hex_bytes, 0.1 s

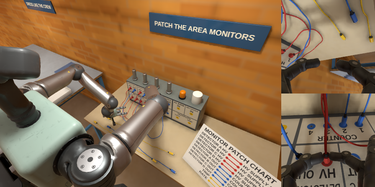R 76 897 835, 29 85 45, -84 -1 55, 8, tips 0 -17 130, 23 84 143, 0 9 132, -23 87 141. L -300 917 780, -11 82 57, -97 5 -25, 27, tips 0 23 129, 23 -101 130, 0 -22 130, -23 -103 129. Base. Camera 1071, -6 68 73, 100 9 0

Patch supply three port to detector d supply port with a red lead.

814806804800800800FFF80077484E8008597B48008CC88F8008407DA7FF7FD804800800800C8C800800800800800800800800800800800800808801802
